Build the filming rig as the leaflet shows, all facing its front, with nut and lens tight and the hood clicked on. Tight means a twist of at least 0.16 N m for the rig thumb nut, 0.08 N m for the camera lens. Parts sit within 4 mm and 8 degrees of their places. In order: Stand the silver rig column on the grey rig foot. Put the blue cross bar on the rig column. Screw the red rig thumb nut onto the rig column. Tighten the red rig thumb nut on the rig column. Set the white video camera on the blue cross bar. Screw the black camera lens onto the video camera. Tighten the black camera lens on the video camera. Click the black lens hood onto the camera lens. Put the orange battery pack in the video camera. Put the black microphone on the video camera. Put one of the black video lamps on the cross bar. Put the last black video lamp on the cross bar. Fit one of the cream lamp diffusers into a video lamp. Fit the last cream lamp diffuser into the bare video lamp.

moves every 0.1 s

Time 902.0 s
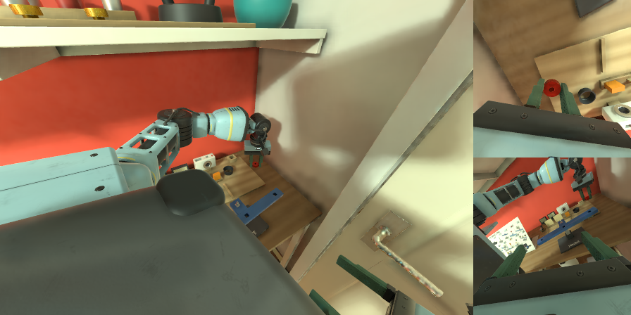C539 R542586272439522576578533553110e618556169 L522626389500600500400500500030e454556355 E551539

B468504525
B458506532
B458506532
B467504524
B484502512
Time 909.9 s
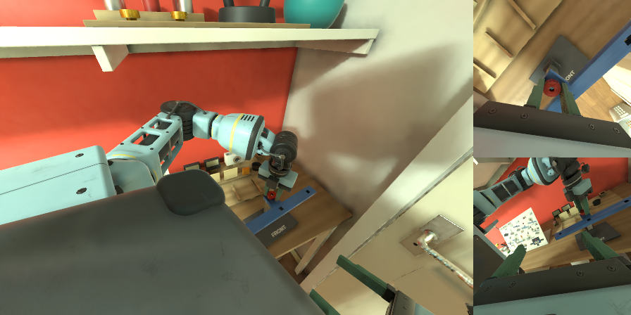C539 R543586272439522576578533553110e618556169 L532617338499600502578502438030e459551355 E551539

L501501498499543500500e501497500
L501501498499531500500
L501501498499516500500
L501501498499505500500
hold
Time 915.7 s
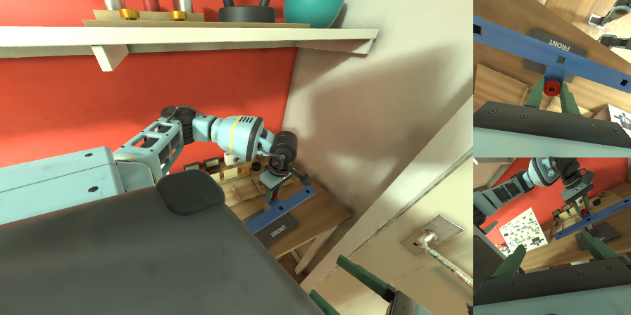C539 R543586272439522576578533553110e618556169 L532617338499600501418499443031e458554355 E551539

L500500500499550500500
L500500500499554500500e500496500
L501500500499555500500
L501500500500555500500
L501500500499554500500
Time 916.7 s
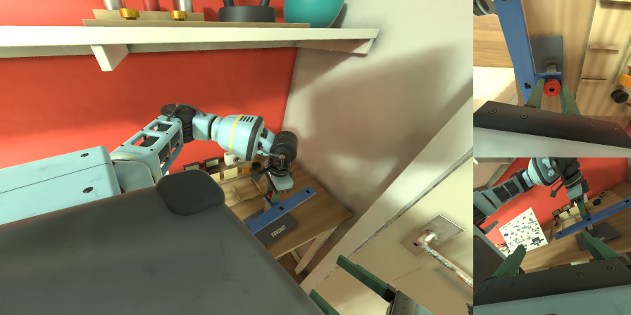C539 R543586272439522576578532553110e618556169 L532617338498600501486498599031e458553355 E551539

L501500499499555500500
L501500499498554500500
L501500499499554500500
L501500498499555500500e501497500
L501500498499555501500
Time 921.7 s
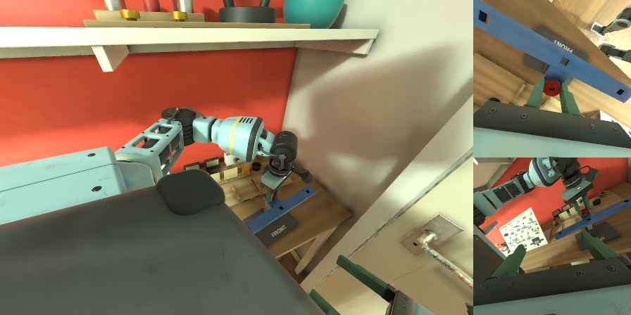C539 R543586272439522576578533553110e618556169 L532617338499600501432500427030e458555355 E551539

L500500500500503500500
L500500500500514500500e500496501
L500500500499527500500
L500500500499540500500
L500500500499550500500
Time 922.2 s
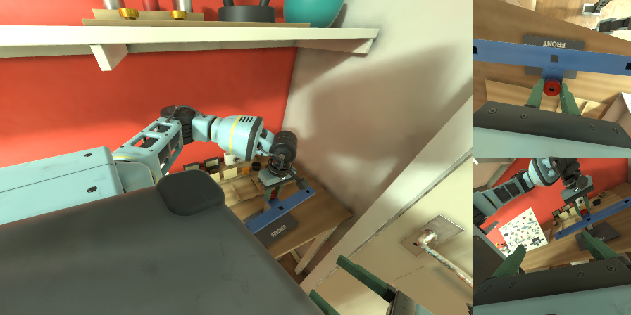C539 R542586272439522576578532553110e618556169 L532617338499600501406499467030e458554355 E551539

L500500500499554500500e500496500
L500500500499555500500
L500500500500555500500
L501500500500555500500
L501500500499554500500
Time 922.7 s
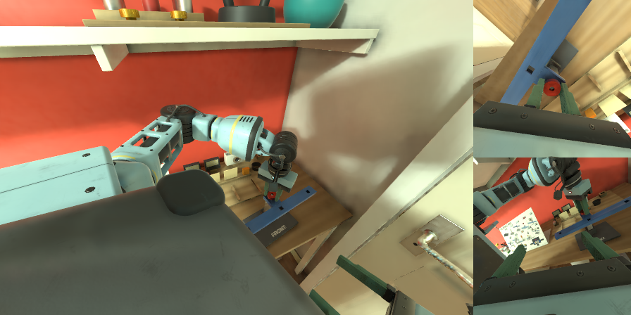C539 R543586272439522576578533553110e618556169 L532617338498600501424498565030e458553355 E551539

L501500500499554500500e500496500
L501500500499555500500
L501500500499555500500
L501500499499554500500
L501500499499554500500e500497500
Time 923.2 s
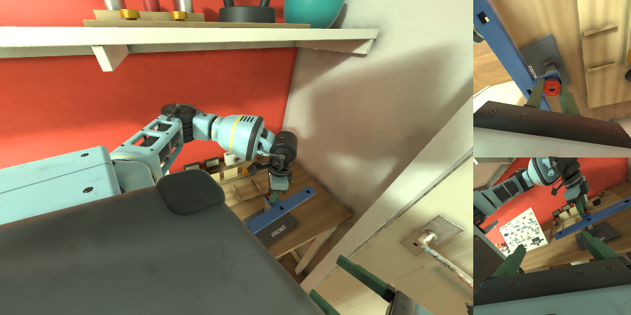C539 R543586272439522576578533553110e618556169 L532617338498600501517499599030e458553355 E551539

L501500499499555500500
L501500499499555500500
L501500499499555500500
L501500498498554500500e500497500
L501500498498554500500
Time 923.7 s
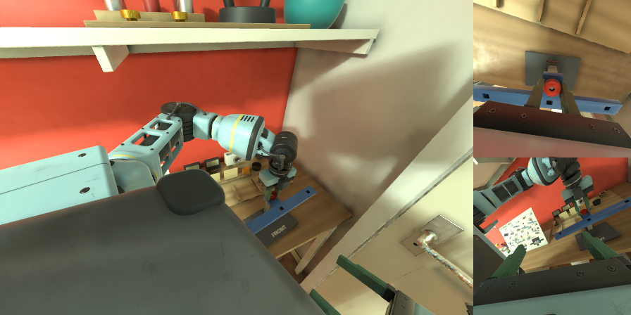C539 R543586272439522576578533553110e618556169 L532617339498600501593501536030e459552355 E551539

L501500498499555500500
L500500498499555500500
L500500498499555500500e501497500
L500500498499555500500
L500500498499553501500
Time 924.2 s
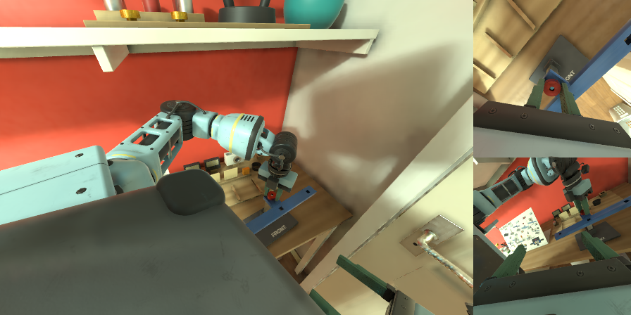C539 R543586272439522576578533553110e618556169 L532617338499600502578502437030e459551355 E551539

L500500499499543501500
L500500499499531500500
L500500499499517500500
hold
hold
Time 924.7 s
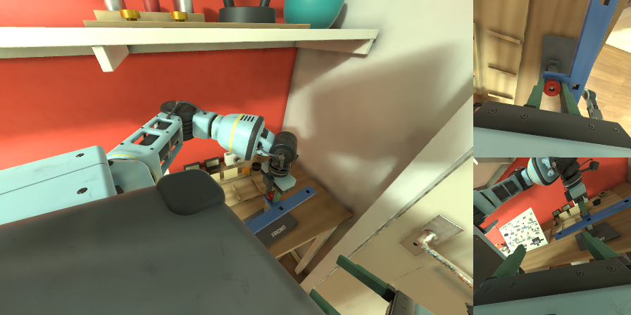C539 R543586272439522576578533553110e618556169 L532617338499600501548502412030e459551355 E551539

L500500499499500500513
hold
hold
hold
L500500500500497500500
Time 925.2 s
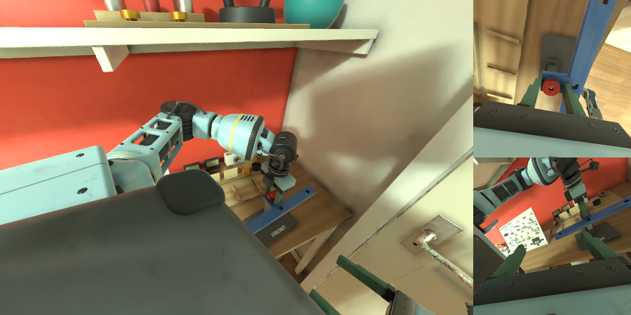C539 R543586272439522576578533553110e618556169 L532617338499600501549501413043e458551355 E551539

L500500500500486500500
L500500500501473500500e501498500
L500500500501459500500
L500500500501450500500
L500500500500446500500
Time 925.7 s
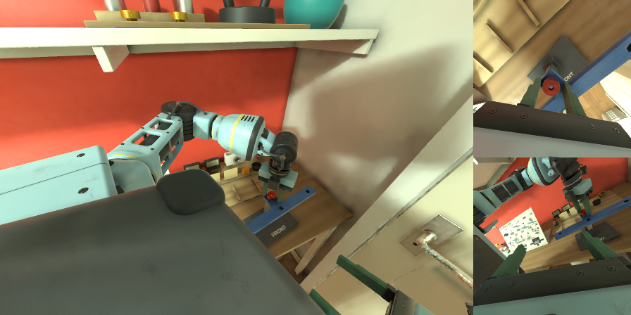C539 R543586272439522576578533553110e618556169 L532617338498600501593502464043e459551355 E551539

L500500500500445499500e499500500
L500500500501445499500
L500500500501444499500
L500500500501444500500
L500500500501445500500e499499501
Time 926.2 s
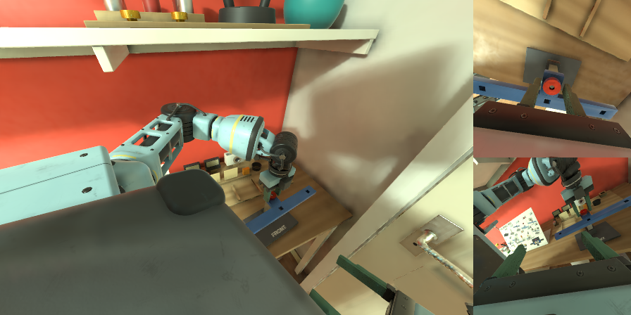C539 R543586272439522576578532553110e618556169 L532617338499600501577500563043e459552355 E551539

L500500500501445499500
L500500500501445499500
L500500500500445499500
L500500500500445500500e500500500
L500500500501445500500
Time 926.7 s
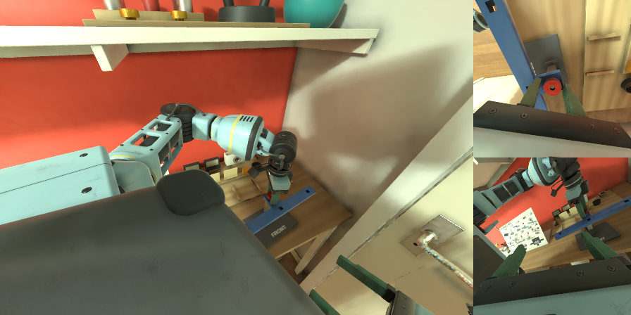C539 R543586272439522576578533553110e618556169 L532617338499600501484499599043e458552355 E551539

L500500500501446500500
L500500500501445499500
L500500500501445499500e500500500
L500500500501445500500
L500500500500445500500
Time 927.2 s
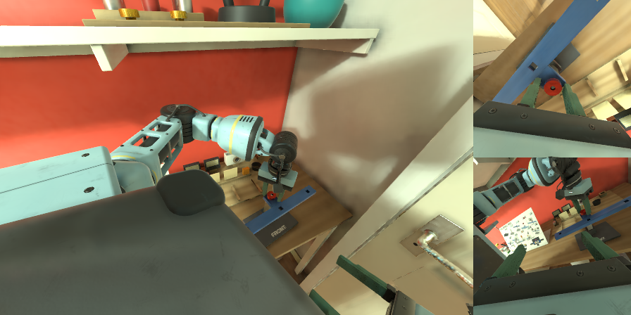C539 R543586272439522576578533553110e618556169 L532617338499600501406498535043e458553355 E551539

L500501500500445499500
L500500501501444499500e500500500
L500500500501445500500
L500500499501447500500
L500500500500459500500
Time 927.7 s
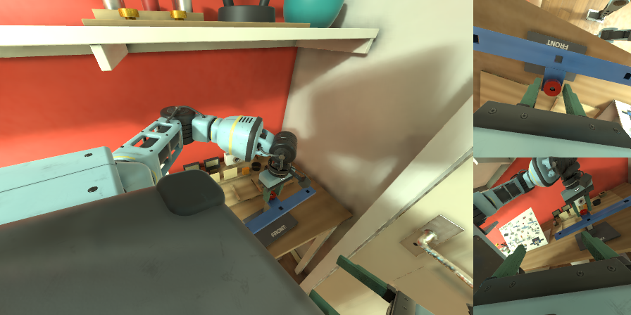C539 R542586272439522576578533553110e618556169 L532617338499600501421500439043e458554355 E551539

L500500500500474500460
L500500500500487500460
L500500500500496500465
hold
L500500500500503500500
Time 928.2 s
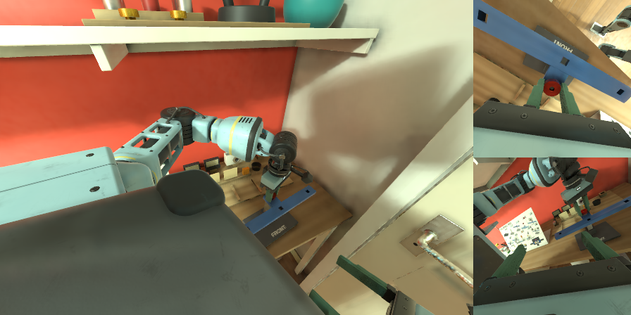C539 R542586272439522576578533553110e618556169 L532617338499600501432500427031e458555355 E551539

L500500500500514500500
L500500500500527500500e500496500
L500500500499541500500
L500500500499550500500
L500500500499553500500
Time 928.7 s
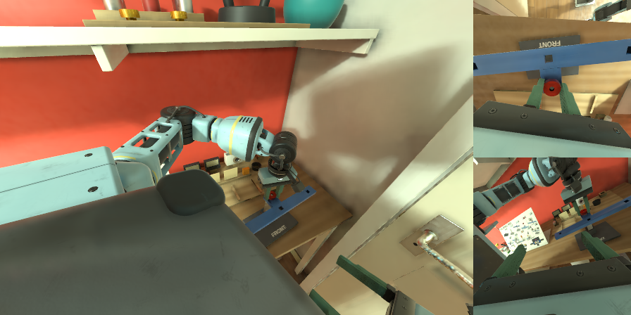C539 R543586272439522576578533553110e618556169 L532617338499600501401499487031e458554355 E551539

L501500500500555500500e501496500
L501500500500555500500
L501500500499555500500
L501500500499554500500
L501500500499554500500
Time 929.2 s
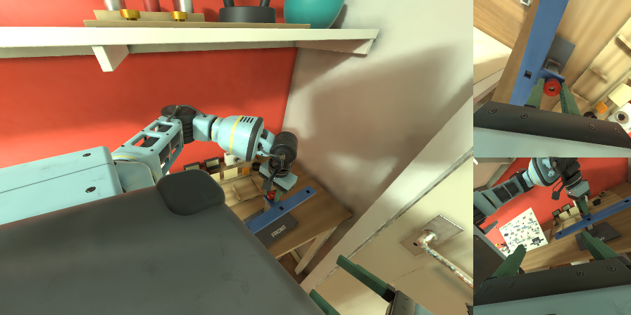C539 R543586272439522576578533553110e618556169 L532617338498600501438498579031e458553355 E551539

L501500500499555500500e500496500
L501500499499555500500
L501500499499555500500
L501500499498554500500
L501500499498554500500e500497501
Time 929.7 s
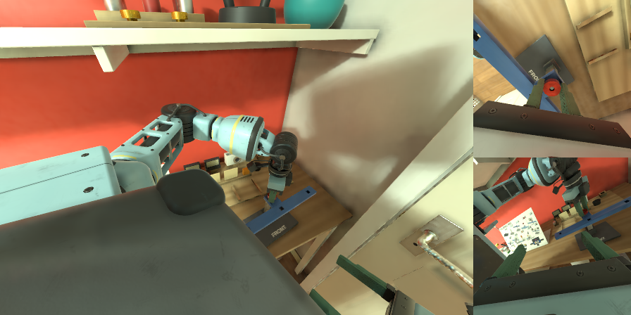C539 R543586272439522576578532553110e618556169 L532618338498600501537499593031e459553355 E551539

L501500499499555500500
L501500499499555500500
L501500499498555500500
L501500498499554500500e500497500
L501500498499554500500
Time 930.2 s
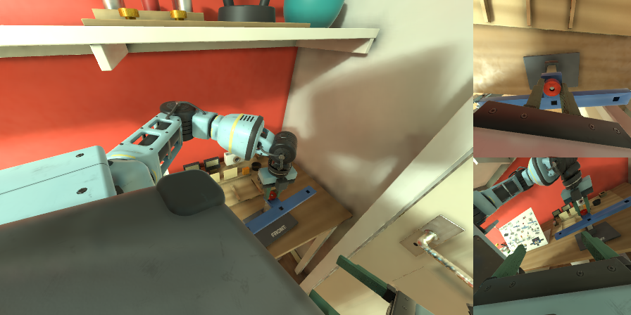C539 R543586272439522576578533553110e618556169 L532617338499600502599501516031e458551355 E551539

L501500498499555500500
L500500498499555500500
L500500499499555501500e500497500
L500500499499553501500
L500500499499543500500
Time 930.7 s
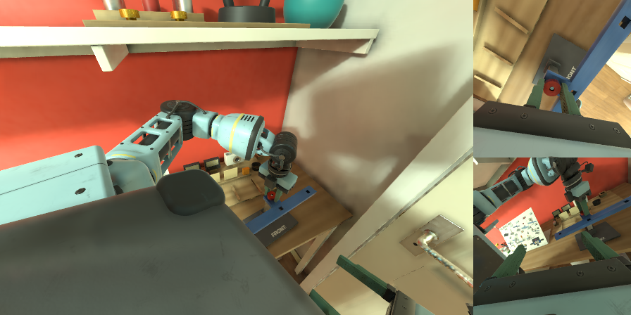C539 R543586272439522576578533553110e618556169 L532617338499600501566502425031e459550355 E551539

L500500499499531500500
L500500499499517500500
hold
hold
L500500499500500500513
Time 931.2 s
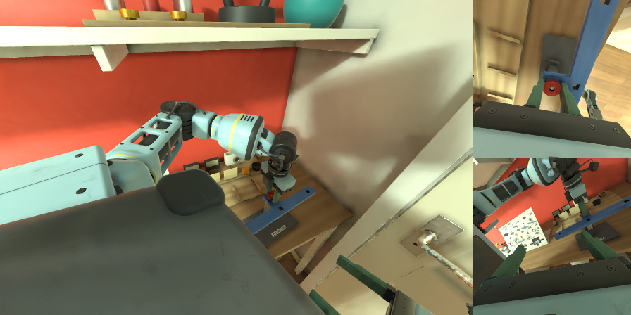C539 R543586272439522576578533553110e618556169 L532617338499600501548502413031e458551355 E551539

hold
hold
hold
L500500500500497500500
L500500500500486500500
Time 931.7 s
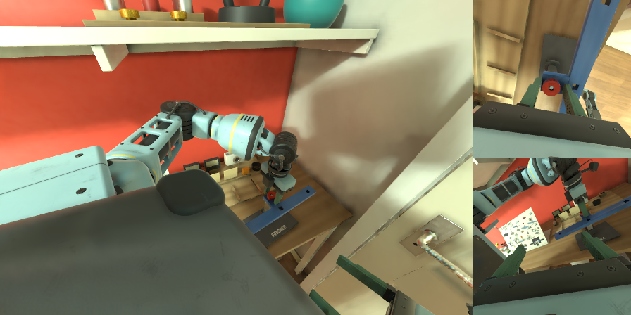C539 R543586272439522576578533553110e618556169 L532617338499600501552502415044e458551355 E551539

L500500500500473500500e500498500
L500500500500459500500
L500500500501450499500
L500501500501446499500
L500500500500445500500e500500500
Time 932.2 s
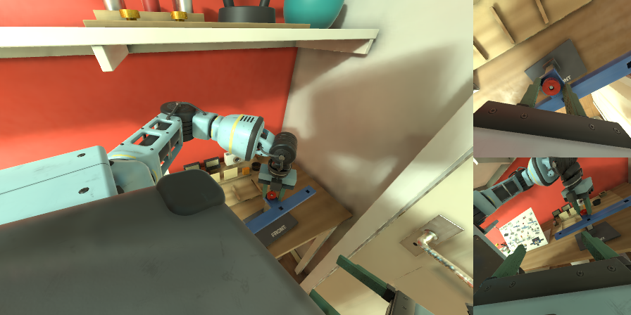C539 R543586272439522576578533553110e618556169 L532618338499600501599501484044e458551355 E551539

L500500500500445500500
L500500500501444499500
L500500500501445499500
L500500500501445500500e500500500
L500500500501445500500
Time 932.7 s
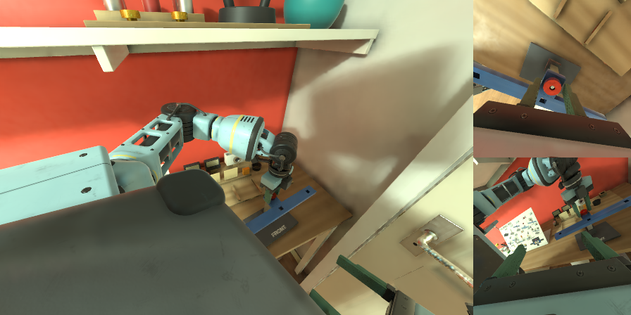C539 R543586272439522576578533553110e618556169 L532618338498600501563500578044e459552355 E551539

L501500500501445499500
L500500500500445499500
L499500501500445499500e499499500
L500500501501445500500
L500500500501445500500
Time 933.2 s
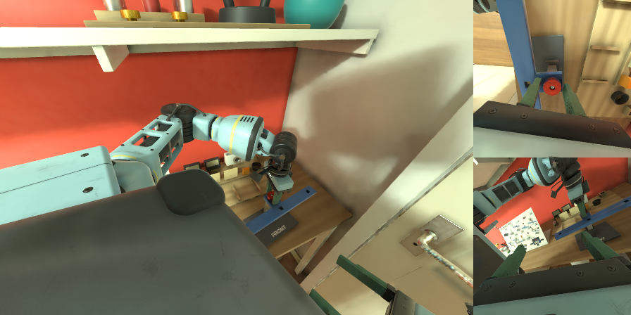C539 R543586272439522576578533553110e618556169 L532618338499600501474499596044e458553355 E551539

L500500499501445500500
L500500500501445500500
L500500500501445499500e500500500
L500500500501445499500
L500500500501445499500
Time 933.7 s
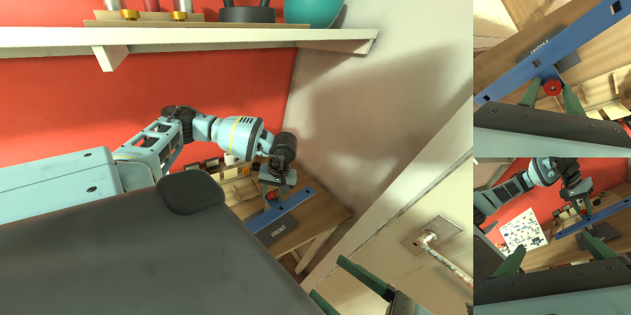C539 R543586272439522576578533553110e618556169 L532618338499600501401499515044e458554355 E551539

L500500500500445500500
L500500500500445500500e501500500
L500500500501447500500
L500500500501460500500
L500500500500474500460
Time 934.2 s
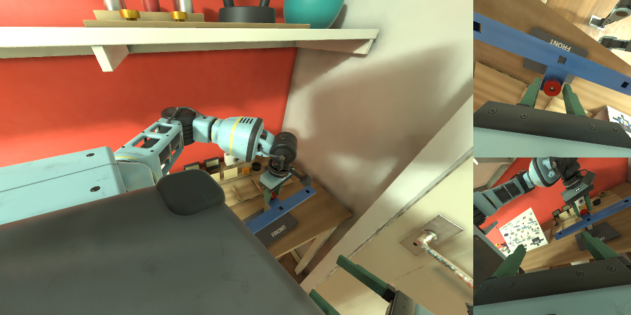C539 R543586272439522576578533553110e618556169 L532618338499600501427500432044e458555355 E551539

L500500500500487499460
L500500500500496500460
hold
L500500500500503500500
L500500500500514500500
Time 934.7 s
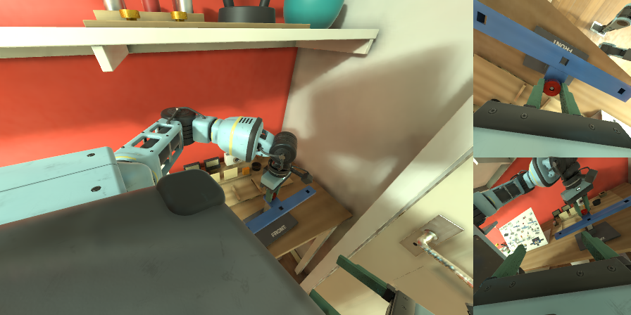C539 R543586272439522576578533553110e618556169 L532617338499600501429500430030e458555355 E551539

L500500500500527500500
L500500500500539500500e501496500
L500500500499547500500
L500500500499550501500
L500500500500551500500
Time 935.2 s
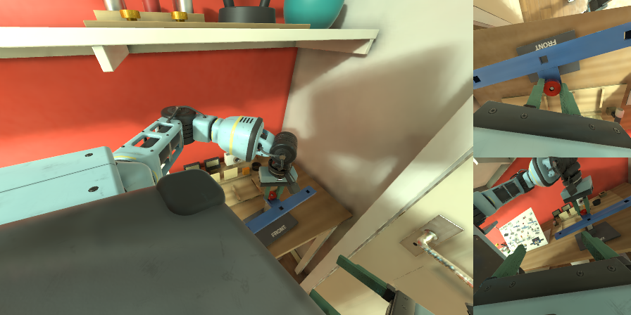C539 R543586272439522576578533553110e618556169 L532618338498600501400498504030e458554355 E551539

L501500500499551500500e501497500
L501500500499551500500
L501501500499552500500
L501501500499552500500
L501501500499551500500e500497501
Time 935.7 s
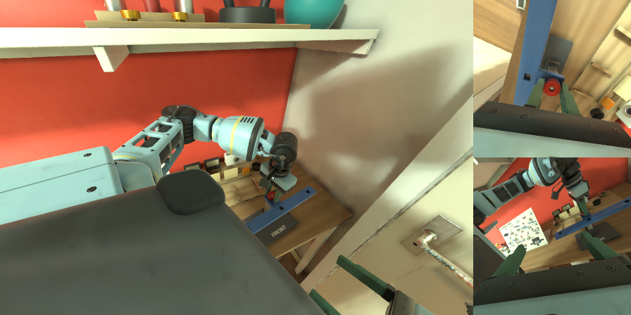C539 R543586272439522576578532553110e618556169 L532618338498600501447498585030e459554355 E551539

L501500500499551500500
L501500499499551500500
L501501499499551499500
L501501499499552500500e499497500
L501501499499552500500
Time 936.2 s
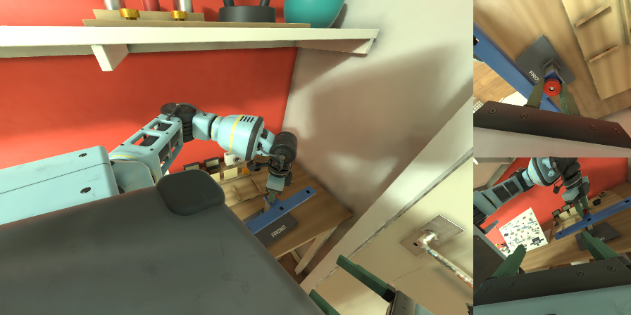C539 R543586272439522576578532553110e618556169 L532618338499600502541499591030e459552355 E551539

L501501499499551500500
L501501499499551500500
L501501499499551500500e501497500
L501501498499551500500
L501501498499552500500
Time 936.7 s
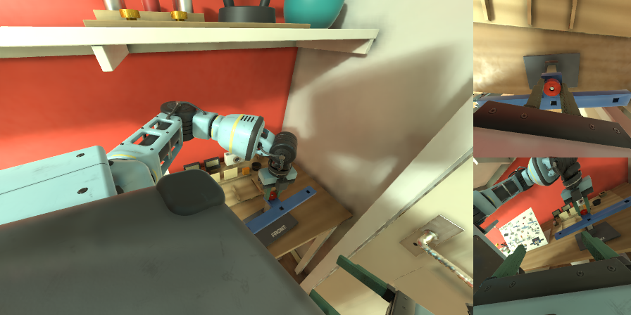C539 R543586272439522576578533553110e618556169 L532618338499600501598501518030e459551355 E551539

L500501498499552500500
L500501498499552500500
L500501498499550500500e501497500
L500501499499543501500
L500501499499535501500
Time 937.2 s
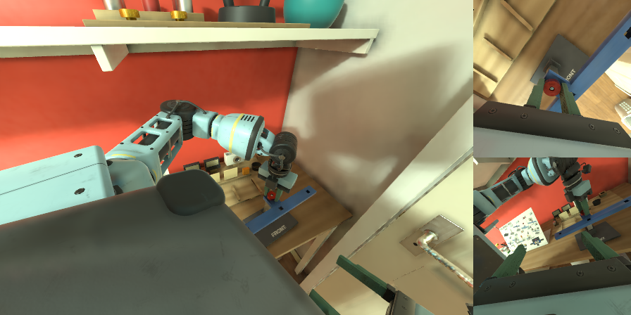C539 R543586272439522576578533553110e618556169 L532618338499600501576502435030e459550355 E551539

L500501499499527500500
L500500499499521500500
L500500499499515500500
L500500499500511500500
L501500499500506500500
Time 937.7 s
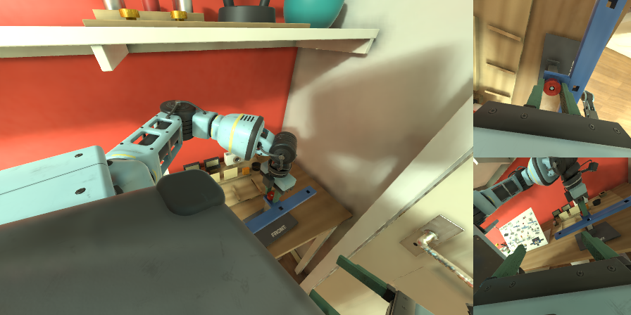C539 R543586272439522576578533553110e618556169 L532618338499600501552502415030e458551355 E551539

hold
hold
L500500499500501500515
hold
hold
hold
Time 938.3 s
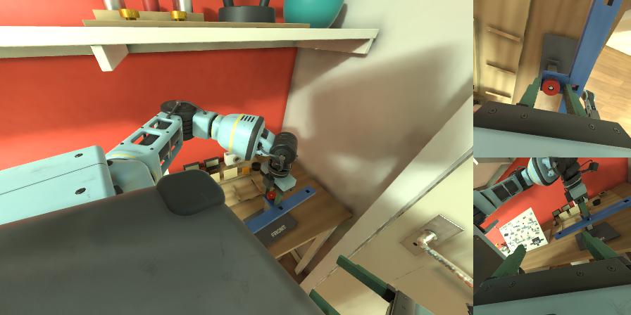C539 R543586272439522576578533553110e618556169 L532618338499600501551502414045e459551355 E551539

L500495501
L500485501
L500479503500496500500
L498481506500490499500
L496485512501484498500
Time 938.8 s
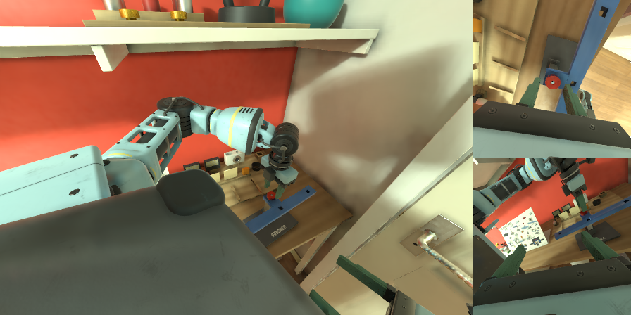C539 R543586272439522576578533553110e618556169 L532610339499600501557501418045e457548355 E551539

L495489517501478497500e487493500
L493492520501473497528
L492495522500471496500
L492497524500470495500
L490499527500470496500
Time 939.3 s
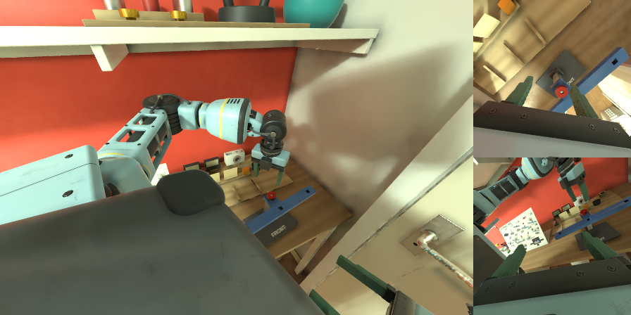C539 R543586272439522576578533553110e618556169 L528606351505600503590497456073e448546355 E551539

L488500529500470496500
L488501531499470495500
L487502532499470495500
L486503533498470495500
L485504533498470495500e483499496
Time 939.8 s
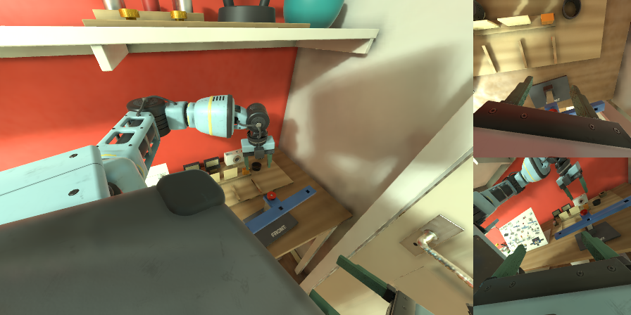C539 R543586272439522576578533553110e618556169 L521607368512599506598488513073e438548353 E551539

L484506534498470495500
L484506534497470494500
L484508534497470494500
L484506535497471494500
L483508534496471494500
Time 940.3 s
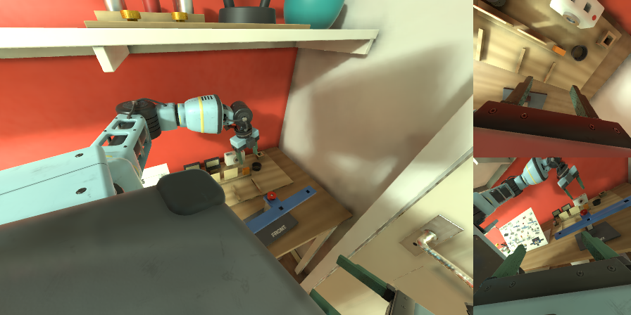C539 R543587272439522576578533553110e618556169 L512611387518598508574481565073e432549352 E551539

L483508533495470494500
L484509532495471494500
L485509531495471494500
L486510528495471494500
L487510527495471494500
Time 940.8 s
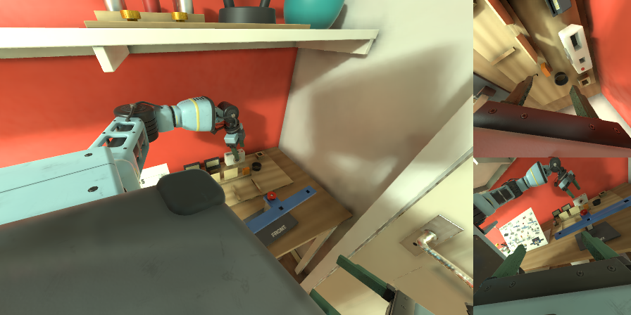C539 R543587272439522576578533553110e618556169 L503616404524596511524483596073e430552351 E551539

L487511525494471493500
L489511523493472493500e503501501
L490512521493473494500
L492512519494476494500
L494514515496481495500
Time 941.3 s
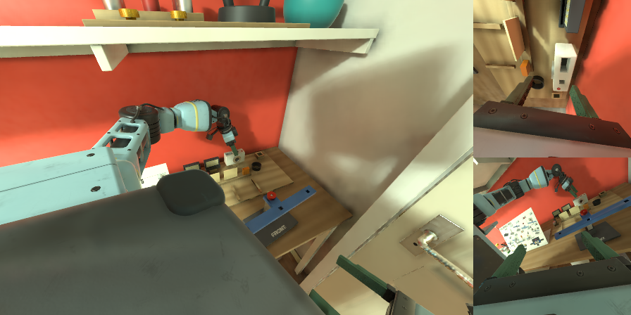C539 R543586272439522576578532553110e618556169 L497622416530595512472496596073e432553352 E551539

L497513511497487497500
L500510507498494499500
L501507503500498500500
hold
hold
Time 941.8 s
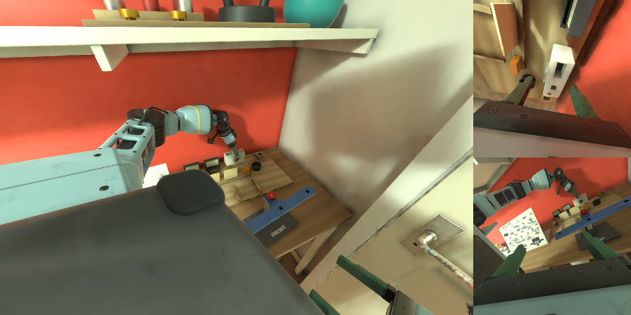C539 R543586272439522576578533553110e618556169 L496626420531594514460500592073e435555352 E551539

hold
hold
L502508503
L503517505
L504521505
